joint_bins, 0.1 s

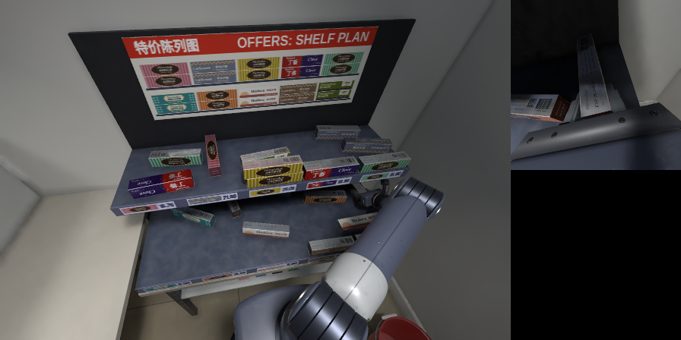R joints 57 88 47 82 51 55, 564 -464 39, 85 11 -52, 13 -99 1, 39. Torso joints 579. Base. Head -10 46. Camera 21 138 840, 69 -12 -72, -17 -99 0

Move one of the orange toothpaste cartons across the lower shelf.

131 124 137 134 134 116 68 128 128 128 128 128 128
